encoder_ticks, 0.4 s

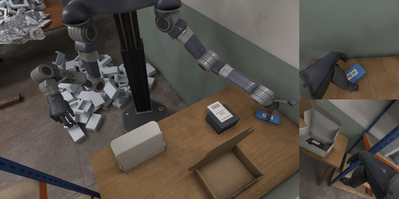R joints 33 19 9 118 40 -106 -33, 419 -316 1033, 15 13 -98, 95 24 18, 46, tips 15 16 124, 23 77 125, 6 78 125, -10 40 66, -21 39 59. L joints 52 54 -38 38 -13 -75 116, 486 690 897, 31 26 -91, 65 -76 0, 87, tips 15 4 124, 24 -98 126, 7 -97 126, -10 -40 66, -21 -39 59. Torso joints 652. Base. Camera 845 43 1643, -61 2 -79, 14 99 -8
2427,2263,2149,3395,2498,841,1672,46,15,16,124,23,77,125,6,78,125,-10,40,66,-21,39,59,2636,2663,1620,2484,1906,1191,3370,87,15,4,124,24,-98,126,7,-97,126,-10,-40,66,-21,-39,59,652,0,0,2048

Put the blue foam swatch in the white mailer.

2426,2264,2149,3395,2497,841,1672,47,15,16,124,23,77,125,6,78,125,-10,40,65,-21,39,59,2634,2659,1618,2475,1902,1202,3376,87,15,5,125,24,-98,126,7,-98,126,-10,-40,66,-21,-39,59,652,0,0,2048
